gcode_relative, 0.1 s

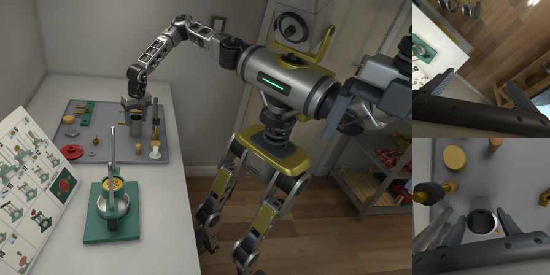R 271 -470 74, 0 0 -100, 100 -6 0, 64. L 415 342 535, 0 0 -100, 0 100 0, 110. Base. Camera 813 385 739, -62 -53 -57, -72 67 17

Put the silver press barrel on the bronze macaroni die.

T1 G91 G1 X0.0 Y0.0 Z0.0 A0.0 B0.0 C0.0 S56.3
